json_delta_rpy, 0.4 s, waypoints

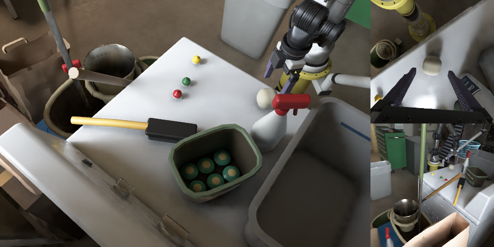R 240 207 1007, 0 0 -100, -11 99 0, 80. Camera 591 666 1637, -11 -49 -86, -99 13 5

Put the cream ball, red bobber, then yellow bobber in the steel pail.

{"arm": {"position": {"x": -0.1, "y": 0.2, "z": -62.4}, "rotation": {"roll": -0.1, "pitch": 0.0, "yaw": 0.6}}}
